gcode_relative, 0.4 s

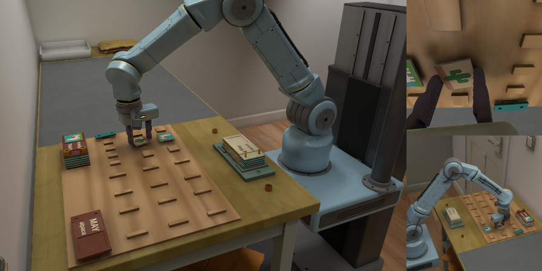R 575 -110 807, 1 0 -100, 98 20 1, 43. Camera 714 749 1247, -34 -83 -45, -92 38 -1

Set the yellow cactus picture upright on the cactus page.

G91 G1 X-0.1 Y0.0 Z7.9 A0.0 B0.0 C0.0 S39.7
